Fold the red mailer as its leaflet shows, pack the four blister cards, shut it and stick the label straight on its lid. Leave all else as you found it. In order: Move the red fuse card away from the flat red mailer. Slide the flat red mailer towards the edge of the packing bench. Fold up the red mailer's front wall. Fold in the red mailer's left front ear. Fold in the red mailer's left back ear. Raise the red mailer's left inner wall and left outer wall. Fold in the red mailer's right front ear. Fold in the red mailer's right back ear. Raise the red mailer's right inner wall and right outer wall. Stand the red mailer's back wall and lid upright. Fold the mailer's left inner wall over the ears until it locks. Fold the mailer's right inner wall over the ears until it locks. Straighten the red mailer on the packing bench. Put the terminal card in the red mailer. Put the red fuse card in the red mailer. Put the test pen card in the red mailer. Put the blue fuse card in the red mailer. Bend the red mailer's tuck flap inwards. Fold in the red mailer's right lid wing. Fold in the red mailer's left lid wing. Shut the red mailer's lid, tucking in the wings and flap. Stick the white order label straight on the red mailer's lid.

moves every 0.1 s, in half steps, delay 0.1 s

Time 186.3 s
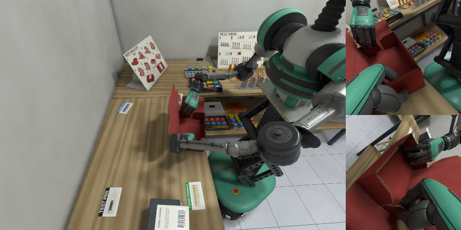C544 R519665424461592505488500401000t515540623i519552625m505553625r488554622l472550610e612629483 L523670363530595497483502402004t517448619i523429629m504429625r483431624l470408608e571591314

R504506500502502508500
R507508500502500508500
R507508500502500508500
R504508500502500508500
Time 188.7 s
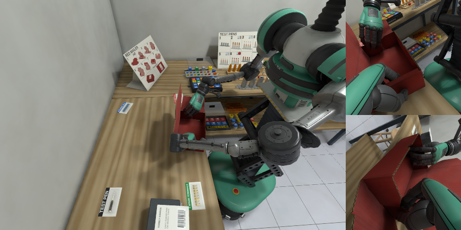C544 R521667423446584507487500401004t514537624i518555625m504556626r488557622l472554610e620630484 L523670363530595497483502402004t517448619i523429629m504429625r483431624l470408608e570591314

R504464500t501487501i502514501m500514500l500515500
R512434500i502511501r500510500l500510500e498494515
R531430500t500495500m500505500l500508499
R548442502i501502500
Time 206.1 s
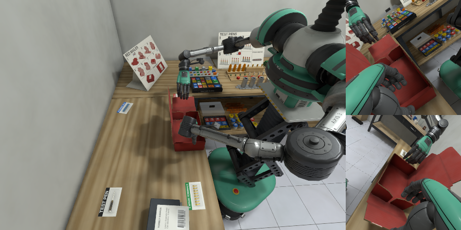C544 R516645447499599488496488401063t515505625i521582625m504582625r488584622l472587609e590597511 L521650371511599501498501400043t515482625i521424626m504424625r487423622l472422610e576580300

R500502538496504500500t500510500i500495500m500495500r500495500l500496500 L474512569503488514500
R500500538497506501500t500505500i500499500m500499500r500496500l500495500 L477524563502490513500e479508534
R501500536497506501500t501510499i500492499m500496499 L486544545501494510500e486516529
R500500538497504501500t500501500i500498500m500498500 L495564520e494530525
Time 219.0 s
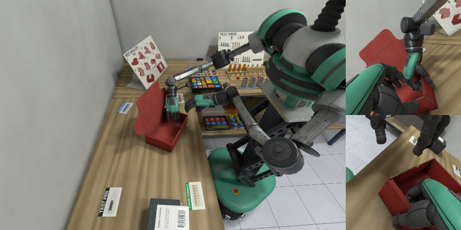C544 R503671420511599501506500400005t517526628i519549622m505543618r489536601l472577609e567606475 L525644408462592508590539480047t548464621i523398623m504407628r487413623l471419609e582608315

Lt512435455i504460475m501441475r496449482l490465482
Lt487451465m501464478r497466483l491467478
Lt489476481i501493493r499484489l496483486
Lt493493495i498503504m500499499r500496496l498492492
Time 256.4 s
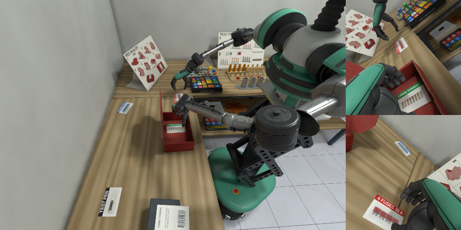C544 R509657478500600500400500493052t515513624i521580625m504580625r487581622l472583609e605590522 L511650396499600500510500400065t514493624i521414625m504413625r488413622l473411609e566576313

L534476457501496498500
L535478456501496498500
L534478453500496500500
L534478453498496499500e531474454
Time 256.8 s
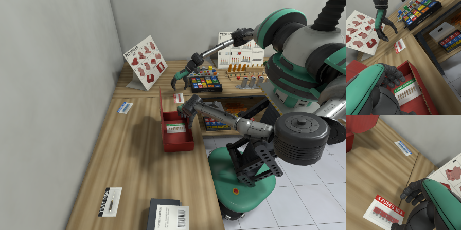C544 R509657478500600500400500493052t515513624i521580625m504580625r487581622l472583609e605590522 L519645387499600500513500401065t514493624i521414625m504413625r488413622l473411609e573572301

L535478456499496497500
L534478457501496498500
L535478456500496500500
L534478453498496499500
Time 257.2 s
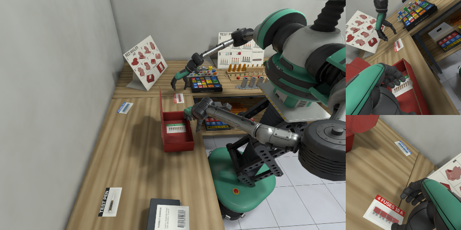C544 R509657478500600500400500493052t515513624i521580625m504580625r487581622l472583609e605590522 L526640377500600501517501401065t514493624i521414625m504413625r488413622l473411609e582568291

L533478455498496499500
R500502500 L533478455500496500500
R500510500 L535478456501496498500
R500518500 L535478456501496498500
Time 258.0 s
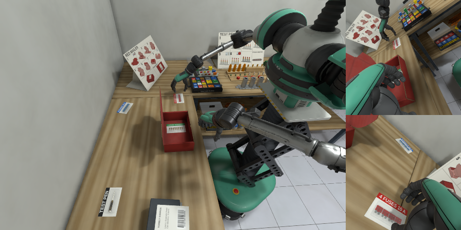C544 R509662478500600500400500493052t515513624i521580625m504580625r487581622l472583609e605593520 L542630357499600500523500403065t514493624i521414625m504413625r488413622l473411609e606565277

R500522500 L535478456498496499500
R500522500 L535478456498496499500
R500522500 L535478456500496500500
R500522500 L535478456501496498500
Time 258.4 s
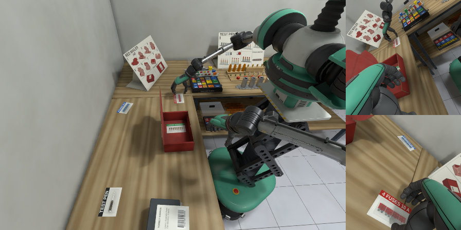C544 R509667478501600500400501493052t515513624i521580625m504580625r487581622l472583609e605595519 L549625347499600500526500403065t514493624i521414625m504413625r488413622l473411609e620564273

R502522501 L533478455501496498500
R502522501 L534478453498496499500
R500520500 L539476449498496499500
R498516499 L541474445500496500500
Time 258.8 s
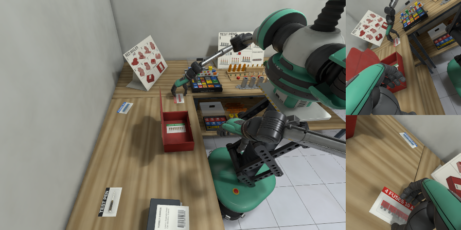C544 R509672478501600500400501493052t515513624i521580625m504580625r487581622l472583609e605598518 L557621337499600500529500404065t514493624i521414625m504413625r488413622l473411609e635563273

R500514500 L536476454500496500500e564506507
R503514499 L526482466499496497500e543510506
R501510498 L513492482
hold
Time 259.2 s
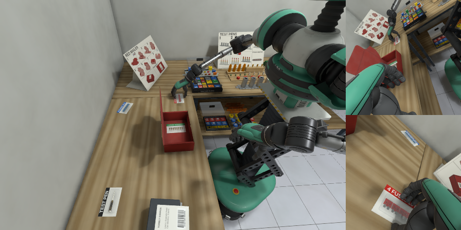C544 R509675478500600500400500493052t515513624i521580625m504580625r487581622l472583609e605599517 L564616328500600500532500405065t514493624i521414625m504413625r488413622l473411609e646564274

R500504500
R500504500500500500500i500501500 L498500499
hold
Ri500502500
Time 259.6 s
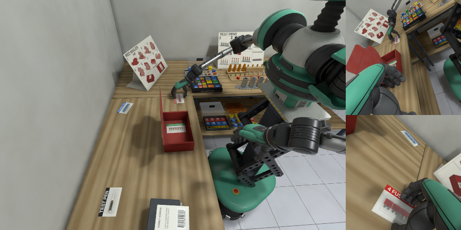C544 R509675478500600500400500493051t515513624i521579625m504580625r487581622l472583609e605599517 L564616328500600500532500405065t514493624i521414625m504413625r488413622l473411609e646564274

Rt500503500i500498500m500498500r500497500l500496500
R500502500t500505500i500495500m500496500r500495500l500494500
Rr500495500l500494500
Rt500504500i500495500m500496500r500495500l500494500
Rt500504500i500495500m500496500r500494500l500494500
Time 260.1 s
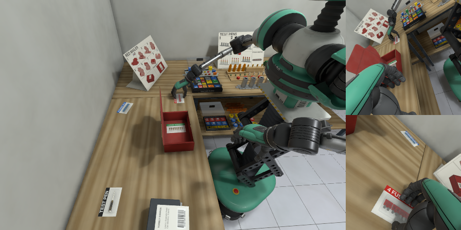C544 R509675478500600500400500493044t515517624i521576625m504576625r487576622l472577609e605599517 L564616328500600500532500405065t514493624i521414625m504413625r488413622l473411609e646564274

Rt500499500m500496500r500494500l500494500
R502502501i500495500m500496500r500494500l500494500
Ri500495500m500496500r500494500l501495500
Ri500495500m500496500r500494500l501495500
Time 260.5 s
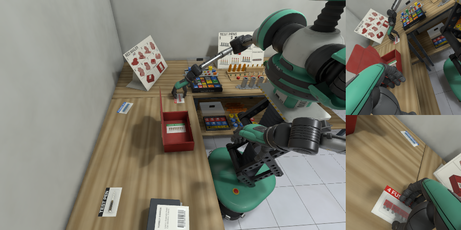C544 R509675478500600500400500493040t515516624i521571625m504571625r487569622l472570609e605599517 L564616328500600500532500405065t514493624i521414625m504413625r488413622l473411609e646564274

Ri500495500m500496500r500499500l500495500
Ri500495500m500496500l500495500
Ri499500500m500496500l500496500
Ri500501500m500499500l500495500
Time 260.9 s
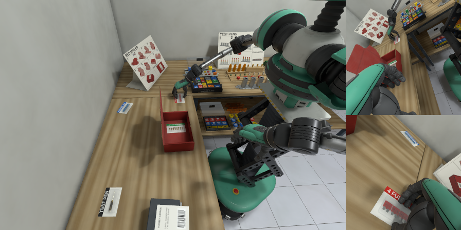C544 R509675478500600500400500493038t515514624i521567626m504567625r487567622l472563609e605599517 L564616328500600500532500405065t514493624i521414625m504413625r488413622l473411609e646564274

Rt501508500i500498500m500501500r500498499l500501500
Rt501512499i500495499m500500499
Rt501515498i500493498m500498499
Rm500497499
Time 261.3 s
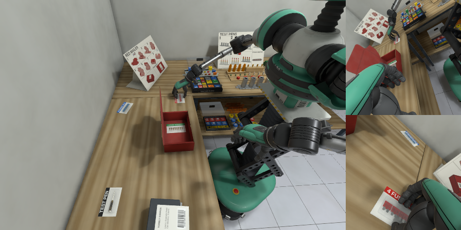C544 R509675478500600500400500493036t515516625i521567625m504567625r487566621l472563609e605599517 L564616328500600500532500405065t514493624i521414625m504413625r488413622l473411609e646564274

Rt501514498i499492498m500495499l500499500
Rr500499500
R500498500
R500482500
R499460497
R499426490500496500500
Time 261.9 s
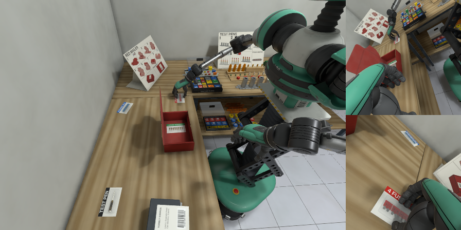C544 R509672478500600500400500493035t515517624i521567625m504567625r487566621l472562609e605597518 L564616328500600500532500405065t514493624i521414625m504413625r488413622l473411609e646564274

R499406478500488500500
R498426458500478500500
R496460439500468500500
R495482429500462500500
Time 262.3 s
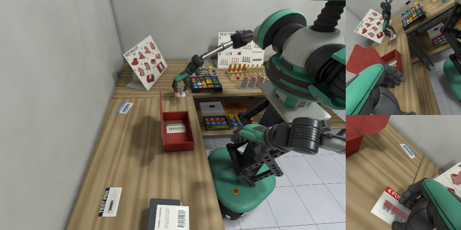C544 R509656471500600500402500482035t515517625i521567625m504567625r487566621l472562609e603593520 L564616328500600500532500405065t514493624i521414625m504413625r488413622l473411609e646564274

R496490427500462500500t500514498r500499500e472514480
R495494429500464500500e469514478
R495494429500464500500
R496496427498462499500
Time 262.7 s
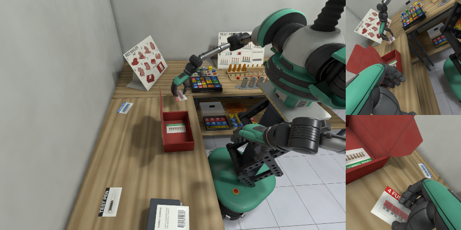C544 R508654455500600501411500455035t515517625i521567625m503567625r487565622l472562609e596597515 L564616328500600500532500405065t514493624i521414625m504413625r488413622l473411609e646564274

R495492429497462501500
R497494430499464502500
R497494430500464500500
R497494430500464500500
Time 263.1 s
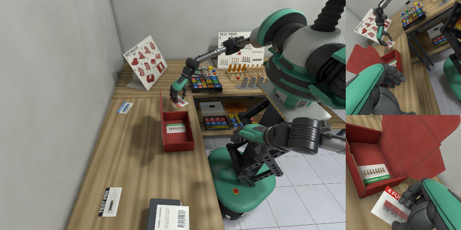C544 R507653439500600500427500431035t515517625i521567625m503567625r487565622l472562609e588601508 L564616328500600500532500405065t514493624i521414625m504413625r488413622l473411609e646564274

R495492429500464500500
R496496427500462500500
R496496427499462502500
R498496428499464502500t499514498r500498499
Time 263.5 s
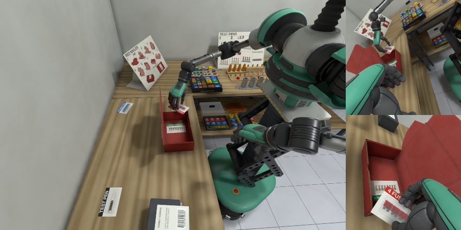C544 R506652423500600500450500413035t515517625i521567625m503567625r487565622l472562609e579604497 L564616328500600500532500405065t514493624i521414625m504413625r488413622l473411609e646564274

R497496430500464500500
R497498430500464500500
R496498427500464500500
R496500427500462500500r500500501
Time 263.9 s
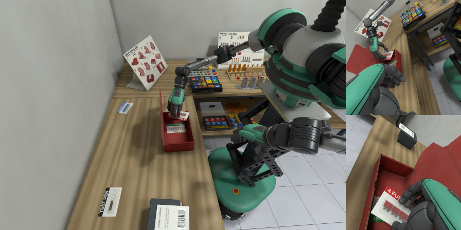C544 R505652408500600500476500403035t514517624i521567625m503567625r487564621l472562609e570604484 L564616328500600500532500405065t514493624i521414625m504413625r488413622l473411609e646564274

R497500430499464502500
R497500432499470502500
R497500437500476500500t501513498i500492498r500499500
R496500446500484500500
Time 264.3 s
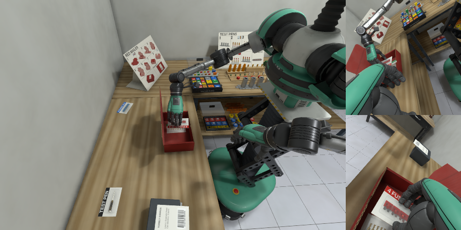C544 R504652392500600500501500400035t513517624i521567625m503567625r487565622l472562609e563603469 L564616328500600500532500405065t514493624i521414625m504413625r488413622l473411609e646564274

R499500457500490500500
R500500477
hold
R500500500499500502500
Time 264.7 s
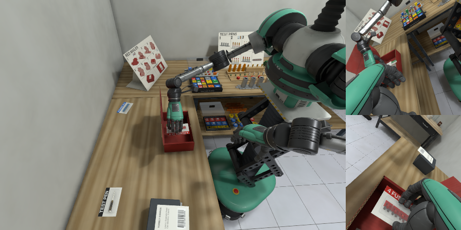C544 R504652385501600500508500400035t514517624i521567625m503567625r487564622l472562609e562601463 L564616328500600500532500405065t514493624i521414625m504413625r488413622l473411609e646564274

hold
hold
R496526502
R491554504
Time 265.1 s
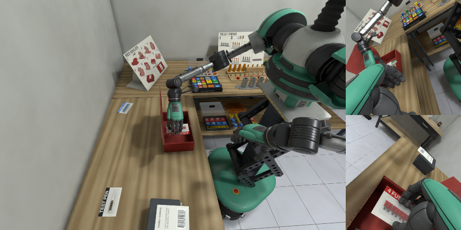C544 R504653385500600500508500400035t514517624i521567625m503567625r487564622l472562609e562602462 L564616328500600500532500405065t514493624i521414625m504413625r488413622l473411609e646564274

R493566503t502514498m501495498r500498500
R497562501
R500554500
R502544501
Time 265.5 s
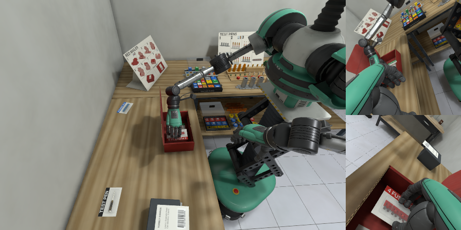C544 R503667385500600500508500400035t515517625i521567625m504567625r487563622l472562609e564605457 L564616328500600500532500405065t514493624i521414625m504413625r488413622l473411609e646564274

R502534501
R500524500
R500512500
hold
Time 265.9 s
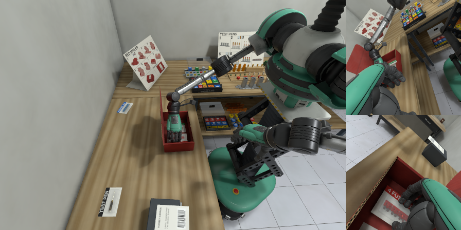C544 R503673385500600499508499400035t515517625i521567625m504566625r487562621l472562609e565606454 L564616328500600500532500405065t514493624i521414625m504413625r488413622l473411609e646564274

hold
Rt500511498i500495499m500497499
Rt500504500i500498500m500499500
Rt500499500i500501500m500501500
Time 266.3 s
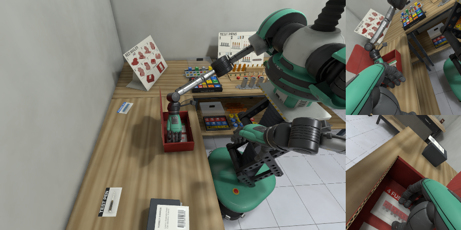C544 R503673385499600499508499400035t515516625i521567625m504566625r487562621l472562609e565606455 L564616328500600500532500405065t514493624i521414625m504413625r488413622l473411609e646564274

Rt500499500i500501500m500501500r500502500l500502500
Rt500498500i500502500m500502500r500503500l500503500
Rt500498500i500503500m500503500r500504500l500504500
Rt500495500i500508500m500508500r500508500l500507500
Rt500492500i500513500m500514500r500516500l500513500
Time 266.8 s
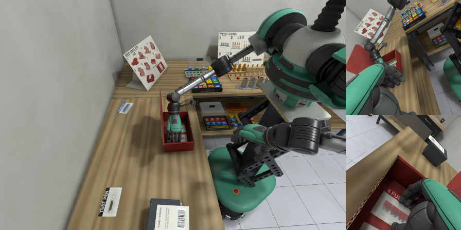C544 R503674385500600499508500400042t515513625i521570626m504569625r487565621l472566609e565606454 L564616328500600500532500405065t514493624i521414625m504413625r488413622l473411609e646564274

Rt500491500i500515500m500516500r500521500l500519501
Rt500495500m500511500l501515501
Rt500500499l501508500
Rt500502500r500502500l500504499
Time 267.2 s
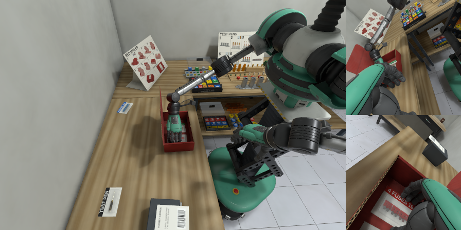C544 R503674385500600500508500400066t515505625i521585626m504586625r487586621l472586610e565606454 L564616328500600500532500405065t514493624i521414625m504413625r488413622l473411609e646564274

Rl500502499
Rl499505499
Rl500503499
Rl499503499
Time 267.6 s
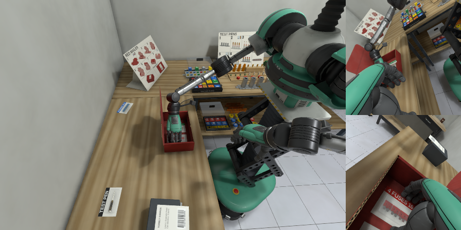C544 R503674385500600500508500400064t515507625i521586626m504586625r487587621l473588610e565606454 L564616328500600500532500405065t514493624i521414625m504413625r488413622l473411609e646564274

Rl500501500
R500492500t500501500i500498500m500497500r500497500l500498500 Lt501496500i500504500m500503500r500502500l500504501
R503456499t500504500i500496500m500495500r500495500l500495500 Lt501493500i500506500m500505500r500504500l500506500
R505418503i500496500m500495500r500495500e490484543
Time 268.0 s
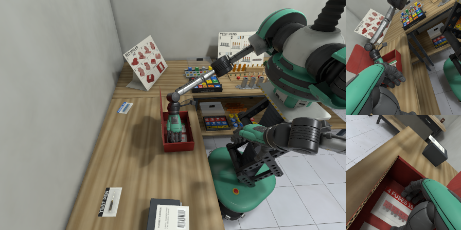C544 R503672385500600500508500400063t515508625i521585626m504585625r487586621l473587609e564606456 L564616328500600500532500405061t515492624i521416625m504415625r488414622l473413609e646564274

R511404512i500496500r500496500l500497500e490480557 Lt500495500m500501500r500505500
R521408527501502498500t500503500m500498500 Lt500486499i500507500m500504500
R533430549501506498500t500508500i500496500m500498500 Lt500497500i500502500m500501500
R542448569500508500500t500501500i500499500m500499500 Lt500503500i500499500m500501500
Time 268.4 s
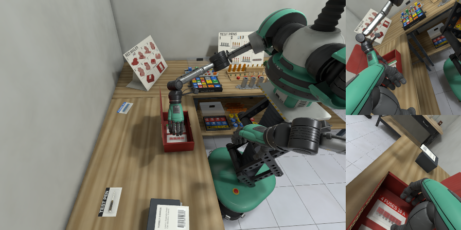C544 R506652389500600500506500400054t515512625i521581626m504581625r487581621l472583609e564603471 L564616328500600500532500405045t515481624i521423625m504419625r488419622l473417609e646564274

R549460580498508499500t500505500i500497500m500498500
R553464582499508497500t500498500i500501500m500501500
R553466582501506498500m500501500
R551466581501506498500m500501500 L500500500
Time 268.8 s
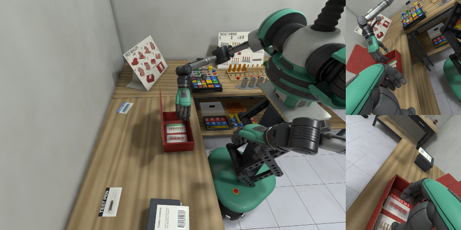C544 R517644406499600500500500400050t515515625i521579626m504580625r487581621l472583609e573602492 L564616328500600500532500405051t515486624i521420625m504419625r488419622l473417609e646564274

R551464581499508497500
R550464583499508497500
R550466583501508498500
R551466581501508498500e563444577
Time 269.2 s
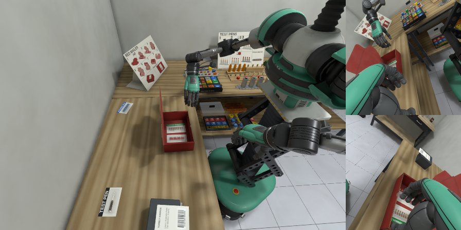C544 R528636424500600500495500400052t515514625i521580626m504580625r487581621l472583609e586596509 L564616328500600500532500405052t515486624i521420625m504419625r488419622l473417609e646564274

R551464581501508498500e568434573
R548464582500508500500
R548466582500506500500
R550464583501506498500
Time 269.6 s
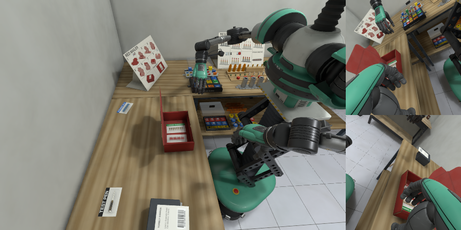C544 R540628441499600500489500401052t515514625i521580626m504580625r487581621l473583609e602579524 L564616328500600500532500405052t515486624i521420625m504419625r488419622l473417609e646564274

R551464581499508497500 L500500500
R548466577499508497500
R542470569501506498500
R534476559500506500500
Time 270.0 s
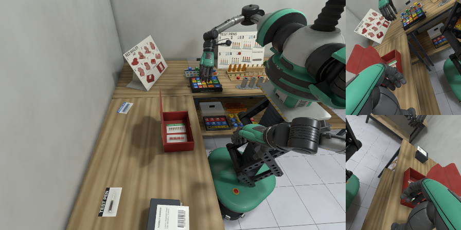C544 R551620458500600500483500401052t515514625i521580626m504580625r487581621l473583609e619549528 L564616328500600500532500405052t515486624i521420625m504419625r488419622l473417609e646564274

R525482544500504500500
R518486532501502498500 L500500500
R510492518501502498500
R503498507
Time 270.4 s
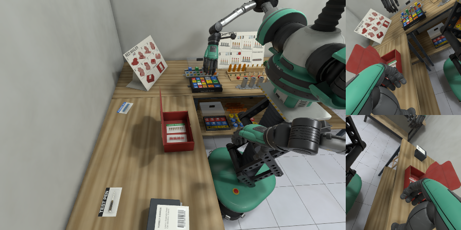C544 R556616467500600500480500402052t515514625i521580626m504580625r487581621l473583609e627540526 L564616328500600500532500405052t515486624i521420625m504419625r488419622l473417609e646564274

hold
hold
hold
B505500500
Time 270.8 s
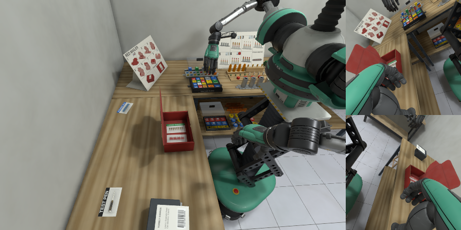C544 R556616467500600500480500402052t515514625i521580626m504580625r487581621l473583609e627540526 L564616328500600500532500405052t515486624i521420625m504419625r488419622l473417609e646564274

B514500500
B523500500
B530500500
B536500500
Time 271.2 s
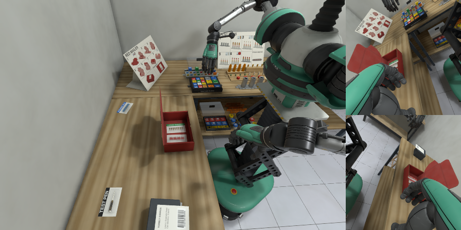C544 R550616467499600500480500402052t515514625i521580626m504580625r487581621l473583609e619540526 L558616328500600500532500405052t515486624i521420625m504419625r488419622l473417609e637564274

B539500501
B539500501
B537500500
B533500500
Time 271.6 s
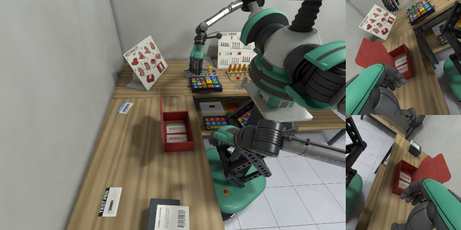C544 R532617466500600500480500402052t515514625i521580626m504580625r487581621l473583609e601540525 L540616327500600500532500405052t515486624i521420625m504419625r488419622l473417609e620564273

B526500500
B517500500
B508500500
hold
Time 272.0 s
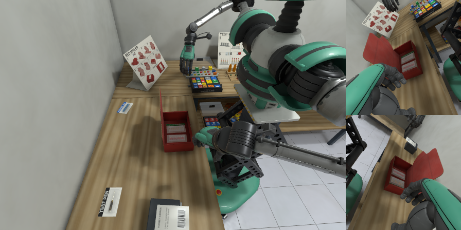C544 R521617465500600500480500402052t515514625i521580626m504580625r487581621l473583609e593540524 L529617326501600500532500405052t515486624i521420625m504419625r488419622l473417609e612564272

hold
hold
hold
hold
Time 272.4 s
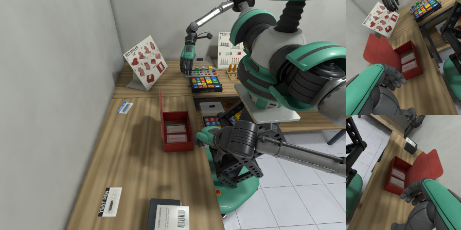C544 R522616465500600500480500402052t515514625i521580626m504580625r487581621l473583609e593540524 L531616326500600500532500405052t515486624i521420625m504419625r488419622l473417609e612564272

R497502501 L497502501
R500512500e502524504 L500512500e498498499
R503528499e502544504 L503526499e497502501
R500540500e501554503 L502542501e497514501
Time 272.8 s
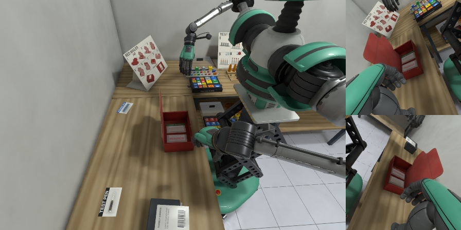C544 R522619465500600500480500402052t515514625i521580626m504580625r487581621l473583609e593544525 L530619326500600500532500405052t515486624i521420625m504419625r488419622l473417609e612563272

R497550501e499552502 L497550501e494516501
R498546499501500498500e497546501 L498546499501500498500e494520501
R500540500e498540499 L500540500e496524502
R500536500e501536498 L500536500e498524503
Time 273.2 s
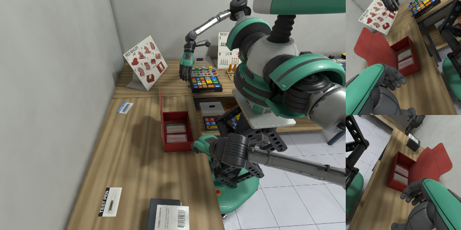C544 R522629465501600500480500402052t515514625i521580626m504580625r487581621l473583609e593555525 L530629326501600500532500405052t515486624i521420625m504419625r488419622l473417609e611568273

R502536501e502538497 L502536501e500524504
R500538500e502540497 L500538500e500526504
R500540500e502542497 L500540500e500528504
R500540500e502542497 L500540500e500526504
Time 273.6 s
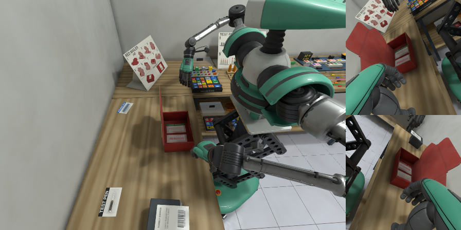C544 R522638465501600500480500402052t515514625i521580626m504580625r487581621l473583609e593564524 L530638326501600500532500405052t515486624i521420625m504419625r488419622l473417609e610574274

R500536500e505540496 L500536500e501522506
R500524500e509538494 L500526500499500502500e504522509
R502510501499500502500e510526495 Le506508506
L503500499
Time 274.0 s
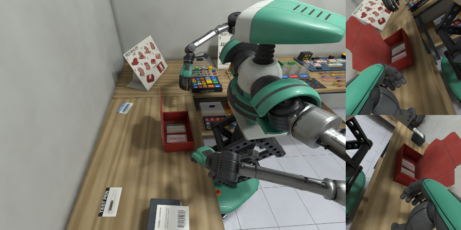C544 R522645465501600500480500402052t515514625i521580626m504580625r487581621l473583609e595572523 L530645326501600500532499405052t515486624i521420625m504419625r488419622l473417609e611578275

R502498501
hold
hold
R467508500500516500500 L463508503502488501500
